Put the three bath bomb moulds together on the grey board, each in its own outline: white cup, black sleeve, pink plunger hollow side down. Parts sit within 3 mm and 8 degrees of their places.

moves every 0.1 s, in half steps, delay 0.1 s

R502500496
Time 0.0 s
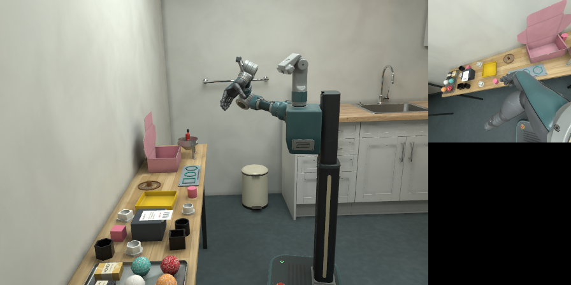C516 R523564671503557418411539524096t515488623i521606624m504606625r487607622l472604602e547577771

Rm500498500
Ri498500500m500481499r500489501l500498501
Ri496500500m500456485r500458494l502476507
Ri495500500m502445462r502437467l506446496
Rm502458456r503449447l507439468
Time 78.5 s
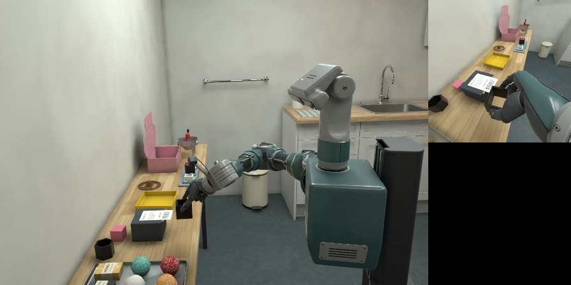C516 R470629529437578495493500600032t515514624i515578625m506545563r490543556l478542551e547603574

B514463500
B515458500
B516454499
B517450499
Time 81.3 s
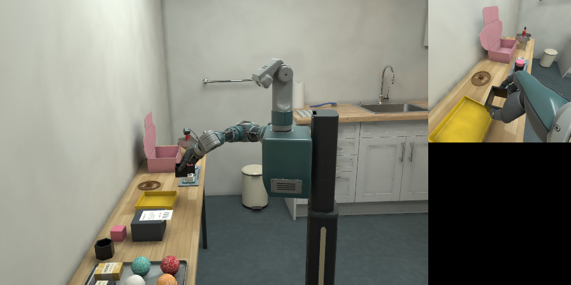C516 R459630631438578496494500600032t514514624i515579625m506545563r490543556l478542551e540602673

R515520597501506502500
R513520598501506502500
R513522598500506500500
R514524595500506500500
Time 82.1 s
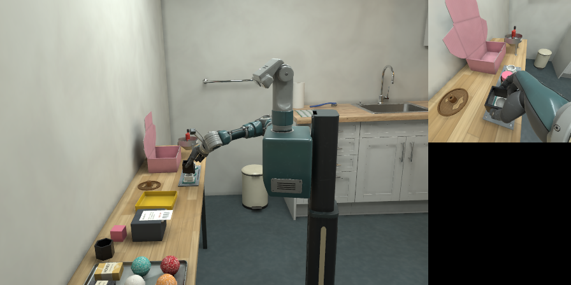C516 R464641669437578501501500600032t514514624i515579625m506545563r490543556l478542551e569597678

R501516504
R502506499
hold
hold
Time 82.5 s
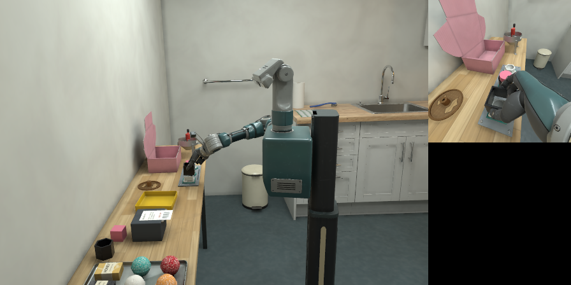C516 R464645673437578501502500600032t514514624i515579625m506545563r490543556l478542551e570597678

hold
R500500497500502500500
R497502497
R495504497500504500500
R496506495
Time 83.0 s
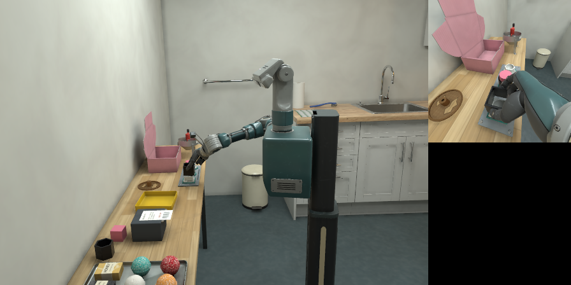C516 R464645673438578502503500600032t514514624i515579625m506545563r490543556l478542551e569597678

R499508496500502500500
R500508497
R502508499
R503508497
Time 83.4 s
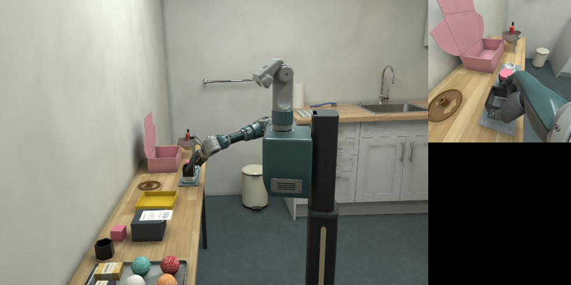C516 R463647672438578503504500600032t514514624i515579625m506545563r490543556l478542551e568599678

R503510497t502519497e501492502
R500510497e498492501
R500506497
R502508496
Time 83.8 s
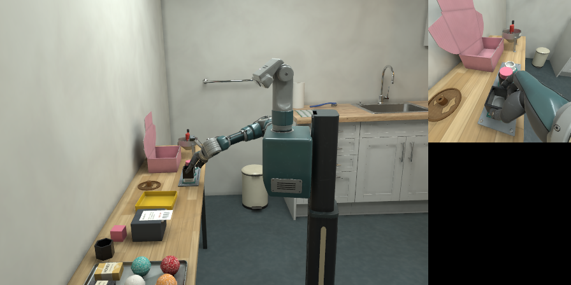C516 R463649672438578503504500600032t515514624i515579625m506545563r490543556l478542551e567598678

R502508499
R502510499
R502510499
R502508496
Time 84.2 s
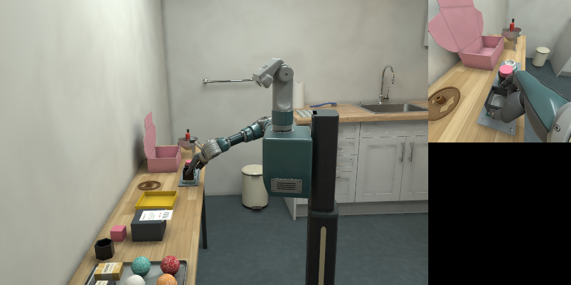C516 R463652672438578503504500600032t515514624i515579625m506545563r490543556l478542551e567598678

R500506497
R500506497
R502506499
R503506497
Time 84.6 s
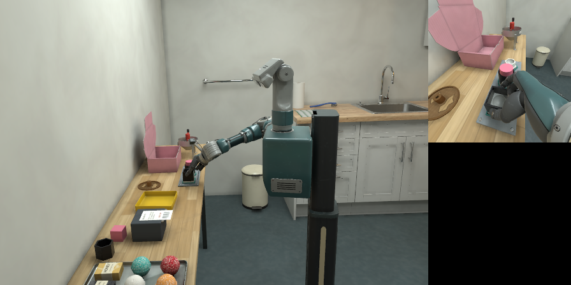C516 R463653672437578503504500600032t516514624i515579625m506545563r490543556l478542551e567599678

R500498497
R500498497
hold
hold
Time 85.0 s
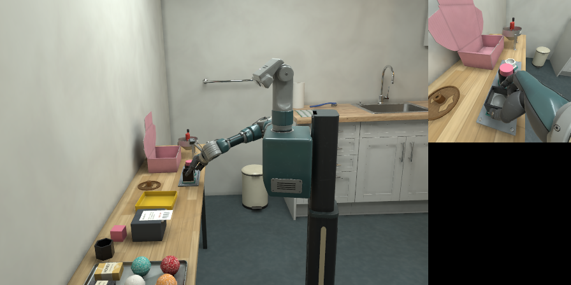C516 R463653672438578503504500600032t516514624i515579625m506545563r490543556l478542551e566599678

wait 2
R502500496t500513499i501488499
R502502496t500504500i500496500
Rt500499500i500501500
Rt500499500i500501500
Rt500498500i500502500
R503496497t500498500i500502500
R506472498t500494500i500506500m500500502r500499502l500499501
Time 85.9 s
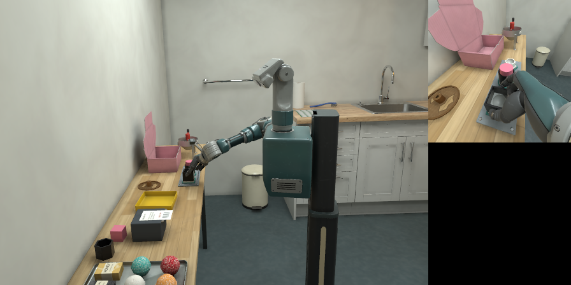C516 R463653672438578503504500600036t516512624i515581625m506545563r490543556l478542551e566599678

R507446496500496500500t499491500i500509500m500499506r500498504l500498504
R508424491500486497500i500507500r500497505l501497504
R508420481501474492500t500496500m500500506r500499506l501499505
R499428467501466489500m500500506
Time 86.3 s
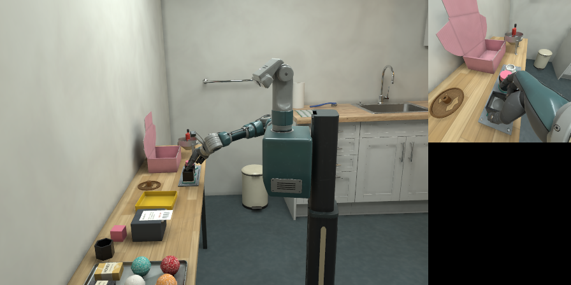C516 R464642671439579498498500600048t515504625i515590626m506544568r490541560l478539554e570596678

R489444455501466489500r500500504l500500503
R481462446504466489500
R477474441504466489500m500500501r500500502l500500502
R477484441504466489500r500500501
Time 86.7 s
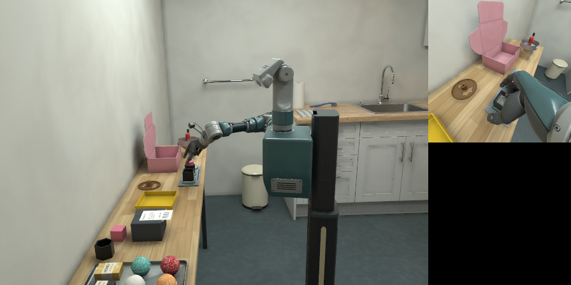C516 R462632661448584486473500596049t515503625i515590625m506544574r490540565l478539558e571594678

R477492444504466489500r500500501l501500501
R477498444505466491500
R477500447505466491500
R477502447505466491500e472498500
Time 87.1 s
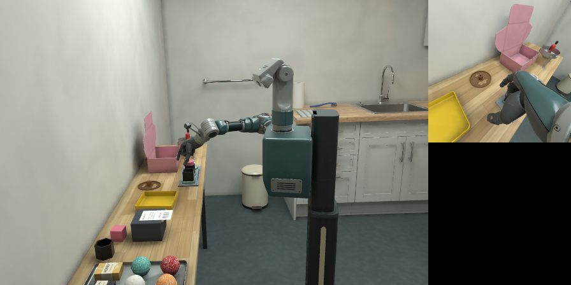C516 R457631648461589476448500585049t515503625i515590626m506544574r490540566l479539559e563595678

R478502448506466492500
R478502448506468492500
R479504450506468492500
R479504450509466492500
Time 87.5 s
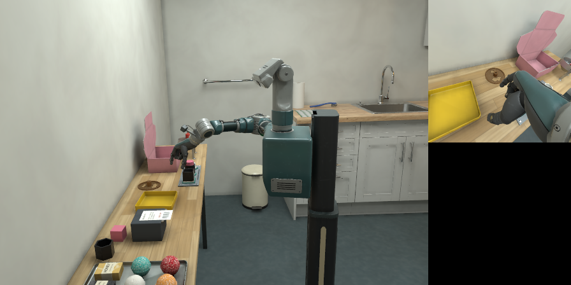C516 R453631639472592473431500572049t515503625i515590625m506544574r490540566l479539559e557595677

R479502450511466494500
R479502450509466495500
R479502453508466494500
R481504451511468494500
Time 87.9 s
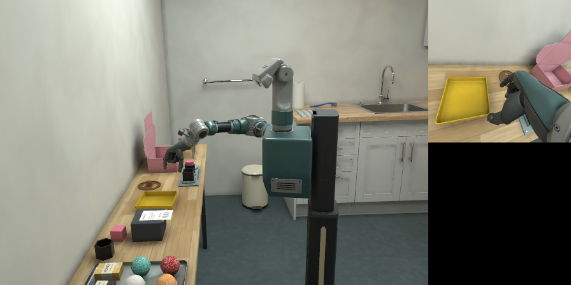C516 R449632629483595473415500553049t515503625i515590625m506544574r490540566l479539559e549596676

R481504451512468495500
R481504451510466497500
R482502453510466497500
R482502453510466497500
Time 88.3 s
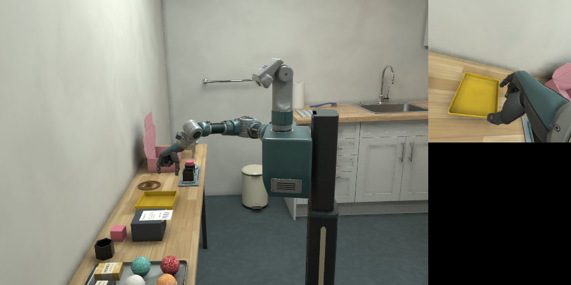C516 R445633619493597477405500531049t515503625i515590626m506544574r490540566l479539559e540597673

R481502451512468498500e463492487
R481502451510468500500e464494485
R482502450510466500500
R483504452511466501500
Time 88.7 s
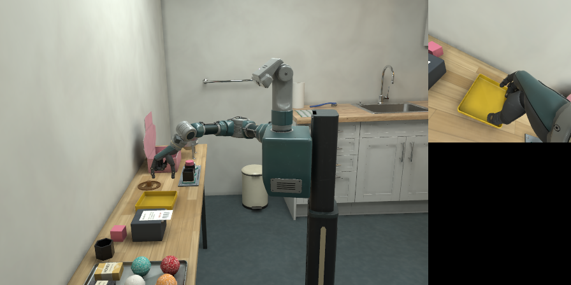C516 R441634610499599484400500507049t515503625i515590625m506544574r490540566l479539559e531596670

R483504452511466501500
R482502453511468501500
R482502450513468503500
R482504450513466503500
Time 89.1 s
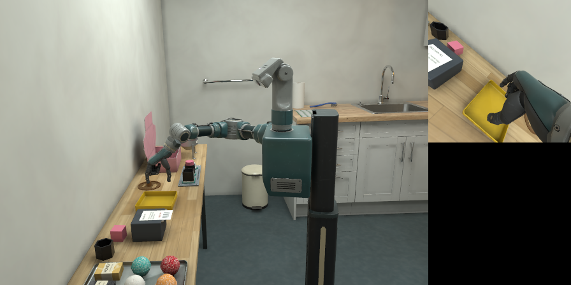C516 R437635601501600492402500483049t515503625i515590626m506544574r490540566l479539559e523597665

R483504452511466504500
R483504452509466505500
R483504452509468505500
R484504449509468505500e467496473
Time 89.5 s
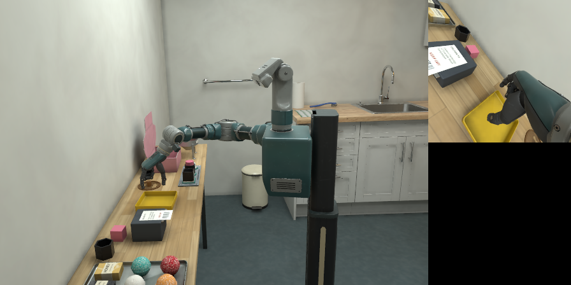C516 R433636591499600500409500458049t515503625i515590625m506544574r490540566l479539559e515597660

R484504449511466507500
R484504449511466507500
R482504447508466506500
R482504447509468508500
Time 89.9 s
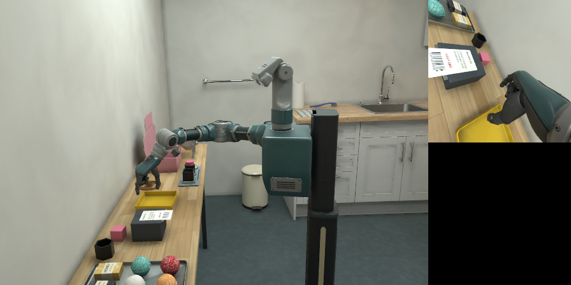C516 R428637580494600507424500435049t515503625i515590625m506544574r490540566l479539559e506597652

R482504447509468508500
R484504446508466509500
R481504446506466511500
R480506444506466511500
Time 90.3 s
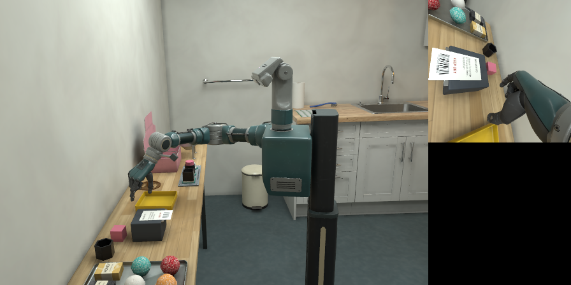C516 R424638570486599510439500421049t515503625i515590625m506544574r490540566l479539559e501597646

R480506441506466511500
R480506438505466509500
R477506438505468509500
R476508437505468512500e470504447
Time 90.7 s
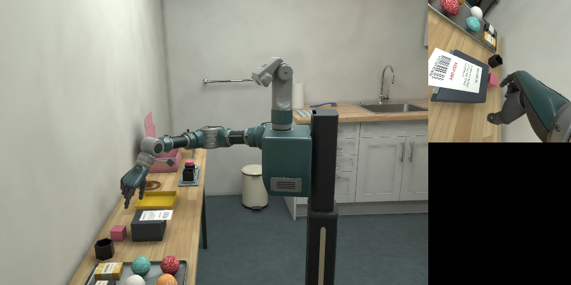C516 R419640558477597510461500408049t515503625i515590626m506544574r490540566l479539559e495599637

R476510434505466512500
R474512431502468512500
R475514432500472510500
R481520448501482507500
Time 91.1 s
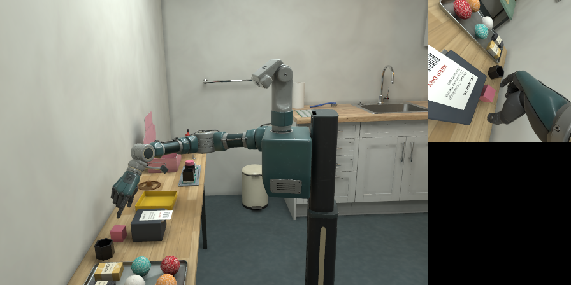C516 R413642544468595505483500401049t515503625i515590625m506544574r490540566l479539559e489601625

R487522469
R494514487
hold
hold
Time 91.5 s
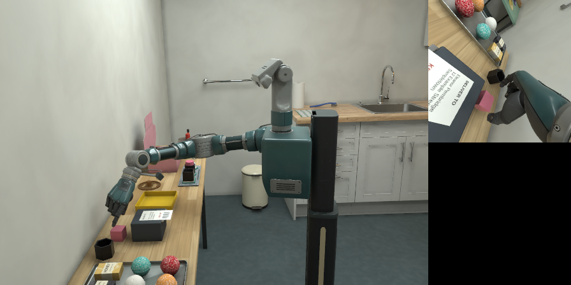C516 R410645539466594504489500401049t515503625i515590625m506544574r490540566l479539559e486604618

hold
R502514499t500502500i501498500
R500530500t500504500i501496500
R498542501t500504500i500496500
R497544500t500504500i500495500
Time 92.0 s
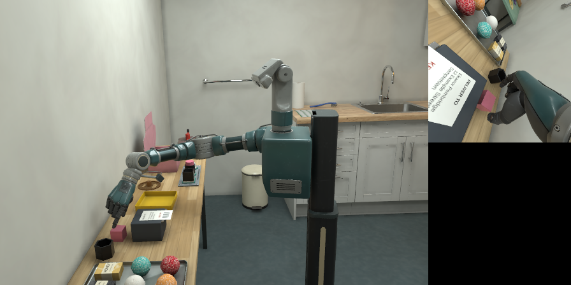C516 R410648539466594504488500401046t515505625i515588625m506544574r490540566l479539559e487605617

R496540498t500504500i500495500
R496534498t500504500i500495500e498510488
R497522500t500504500i500495500e499504493
R496512501t500504500i500495500e498504491
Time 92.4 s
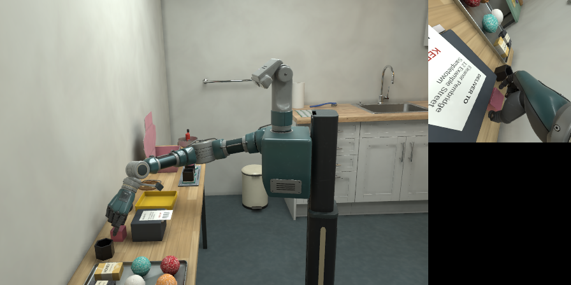C516 R409657539466594504489500401038t515509625i515582625m506544574r490540566l479539559e487609616

R499506498i500495500e499506493
R502502499t500503500i500495500
Rt500504500i500495500
Rt500504500i500495500
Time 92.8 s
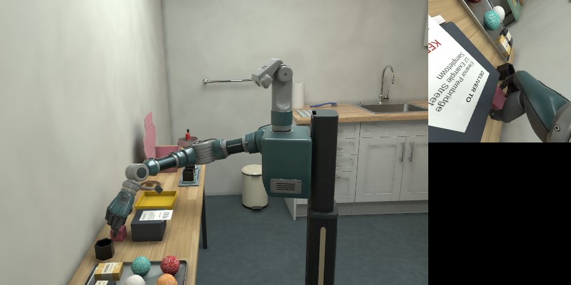C516 R408659539466594503489499401032t515513625i515576626m506544574r490540566l479539559e487610615

Rt500504500i500495500
Rt500504500i500498500
Ri500496499
Rt500511498i501489497m500500498r500500498l500500498
Rt501517497i502483496m500500497r500500497
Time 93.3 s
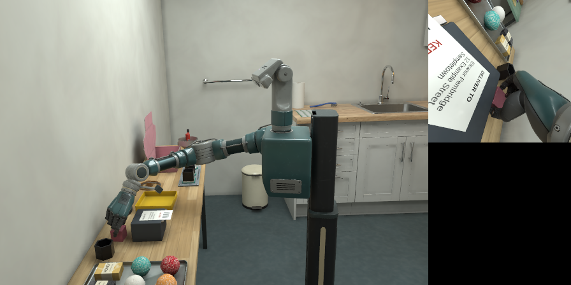C516 R408659539466594504488500401026t515517625i515572625m506544574r490540566l479539559e487610615

Rt501518497i502483496m500500497l501500497
Rt501518497i502482496m500500497r500500497
Rm500500497r500500497l501500498
R502496499m500500497l500500498
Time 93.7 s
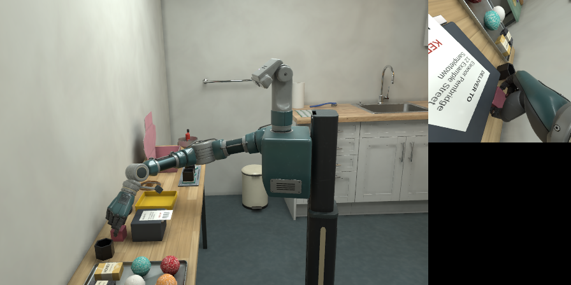C516 R408659539466594504488500401025t515518625i515571625m506544570r490540562l479539556e487610615

R501476502i502483496m500500497r500500497l500500498
R499454508500502500500
R491444536500508500500m500500497r500501497l500501498
R482448566500516500500
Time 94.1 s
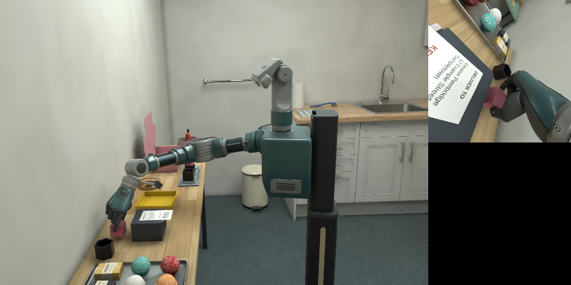C516 R408653541466594504487500401025t515517625i515571625m506544567r491540559l479539554e487608616

R477462592500522500500m500500497r499501498l500501498
R476474603500524500500
R478484609500528500500e520486553
R484486609500530500500m500501499r500501499l500501499e520482553
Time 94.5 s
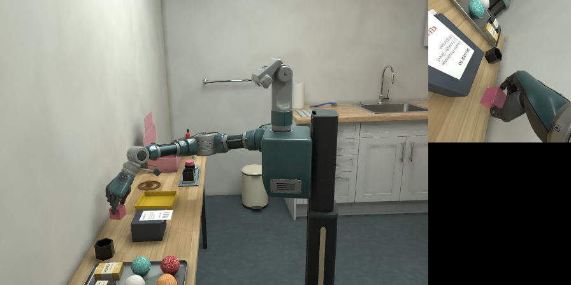C516 R403646561467594509472499404025t515517625i515571625m506544563r490541557l479541552e490604626

R498488608503532500500
R511488608503534500500
R527488605500536500500
R537488602500536500500
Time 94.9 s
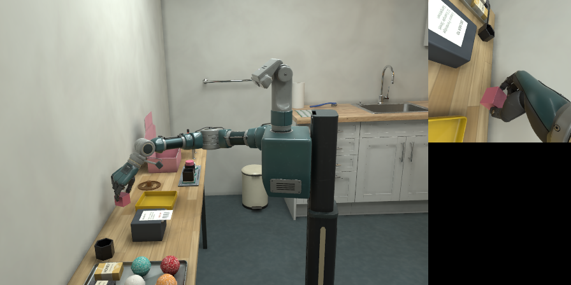C516 R403644584470594517450500414025t515517625i515571625m506545563r490542556l478542551e496601639

R551488596500536500500e560486572
R558488592500536500500e566486570
R564488590500538500500e570486566
R567490587502538499500
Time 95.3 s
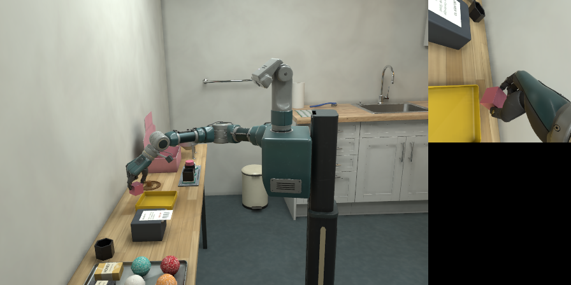C516 R415641608476594525426499432025t515517625i515571625m506545563r490542556l478542551e513598658

R568488586502538499500
R568488586500538500500
R567488587500536500500
R568488589500536500500
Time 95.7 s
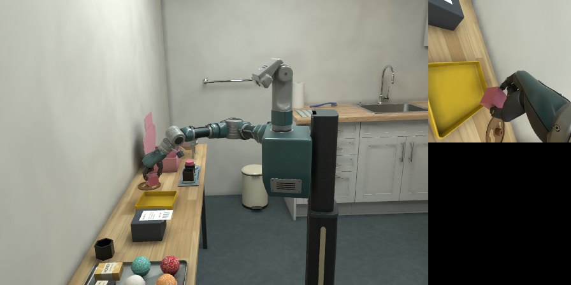C516 R430639627483594531411499455025t515517625i515571625m506545563r490542556l478542551e528596669

R567488587502536499500
R567488587502534499500
R567488587500532500500e578486526
R568490589500530500500e580486522
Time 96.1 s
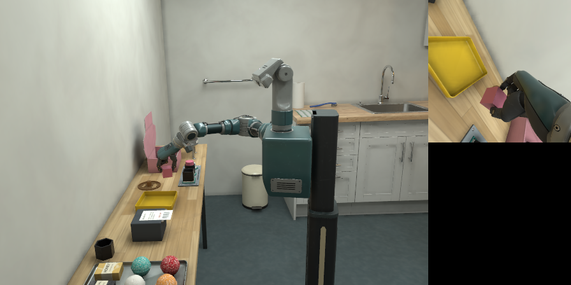C516 R442637644491594534403499475025t515517625i515571625m506545563r490542556l478542551e540595674

R568490589502528499500e579488518
R567494587502526499500
R561498580500522500500
R552506566500516500500
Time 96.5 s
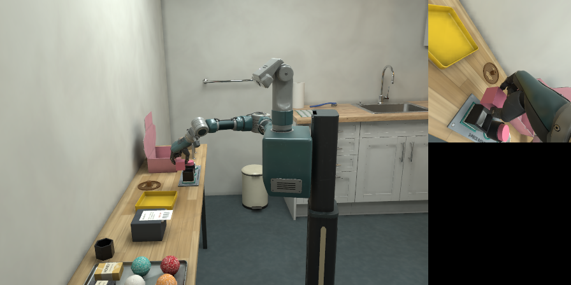C516 R456636663498594535400499495025t515517625i515571625m506545563r490542556l478542551e557593677

R534514542502510499500
R519520520
R507516505
R503506500500500500500
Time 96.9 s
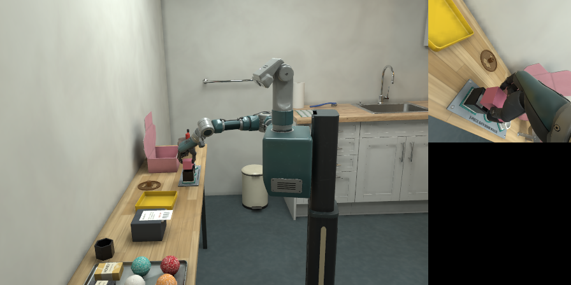C516 R462639671500594535400500501025t515517625i515571625m506545563r490542556l478542551e566592678

hold
hold
R502500499
R503504500500502500500
R503508500500504500500
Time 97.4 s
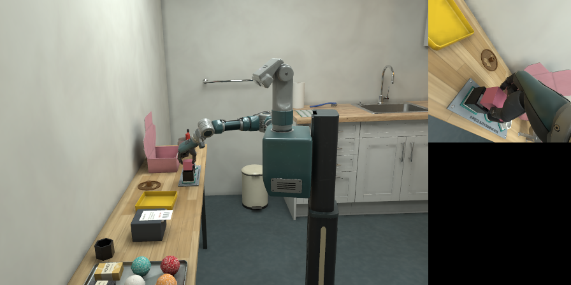C516 R463640672500594535400500502025t515517625i515571625m506545563r490542556l478542551e567593678

R502508499
R502508496
R502510496
R503510497
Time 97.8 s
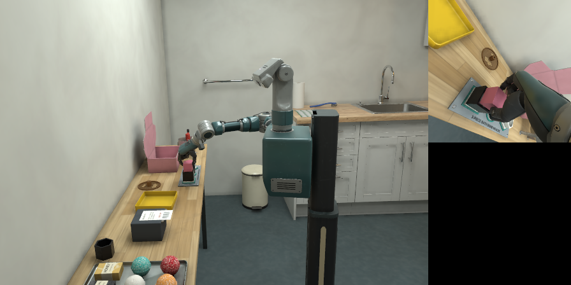C516 R463642672501594535400500503025t515517625i515571625m506545563r490542556l478542551e567593678

R502510499
R502508499
R500510497t502519496r500501499
R500510497
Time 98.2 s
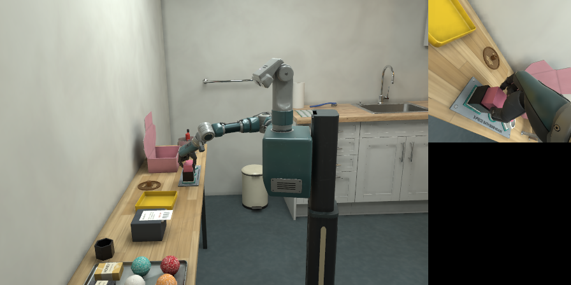C516 R463644672501594535400499503025t515517625i515571625m506545563r490542556l478542551e567593678

R500510497
R502508496
R503508497
R503508497
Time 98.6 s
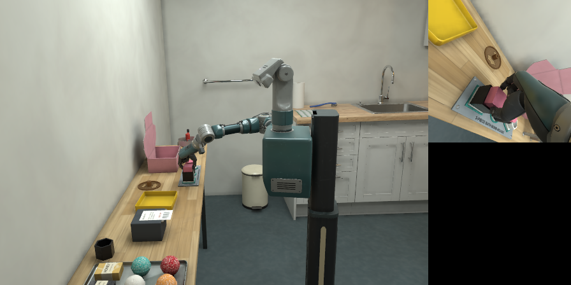C516 R463647672501594535400500503025t516518624i515571625m506545563r490543556l478542551e566594678

R502508499
R500506497
R500506497
R502508499
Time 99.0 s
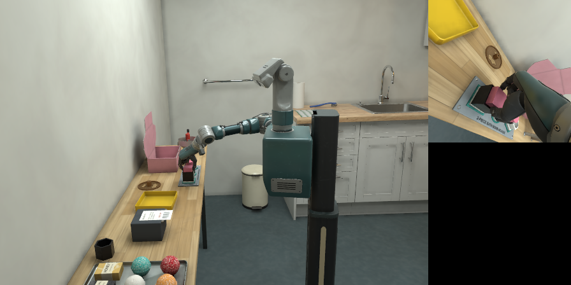C516 R463648672500594535400499503025t515518624i515571625m506545563r490543556l478542551e566594678

R502498499
hold
hold
hold
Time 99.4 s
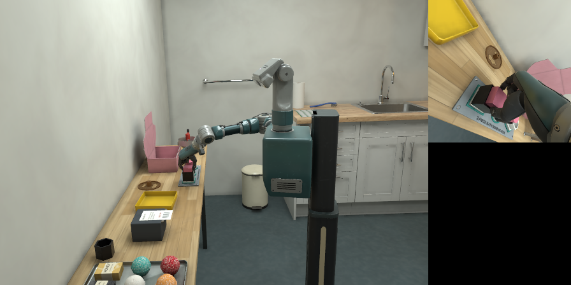C516 R463648672501594535400500503025t515518624i515571625m506545563r490543556l478542551e566594678

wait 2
R500502497t501511498i501489498
Rt500502500i500498500
Rt500499500i500501500
R503502497t500499500i500502500
Rt500498500i500502500
R503496497t501497500i501502500
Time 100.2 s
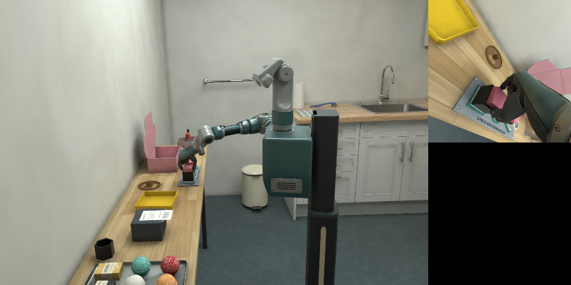C516 R463648672501594535400499503028t514516624i515574626m506545563r490543556l478542551e566594678

R499478493t501492500i501509500m500499503r500499502l500499502
R496458483t501487500i501516500m500499506r500499504l500499503
R486450455496500501500t500485500i500517500m500500507r500497505l501497504
R473454429490500500500t500488500i500514500m500500506r500499506l501499505
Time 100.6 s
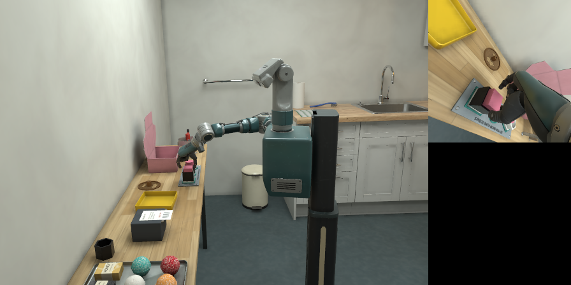C516 R462643670501594534400500503043t515506624i516586626m506544567r490542559l478541553e566594678

R463468411487500500500t500494500m500500506
R458480402484498500500i500503500r500500504l500500503
R458490399480498501500
R458494399480500501500r500500502l500500502e436502488
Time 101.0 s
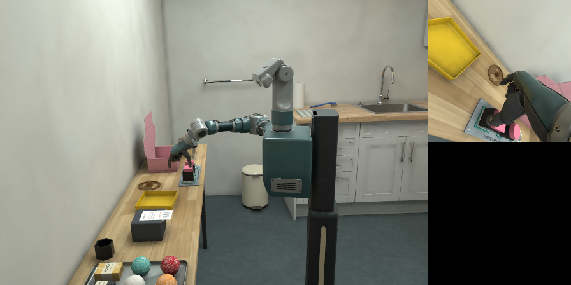C516 R453637648500597523400499502057t515498624i515596626m506544574r490540565l479539558e551595676

R458498399480500501500
R457498398477498501500
R457500401476498502500
R457500401476498502500
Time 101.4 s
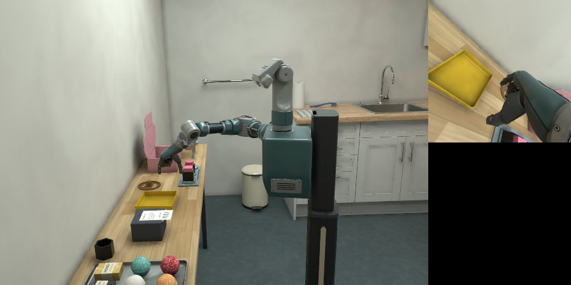C516 R445637629500600509400500502057t515498624i515596626m506544574r490541566l478539559e540596673

R457500401476498502500
R458498399474498500500
R458500402474498500500e444512466
R457500401474498500500e443512462
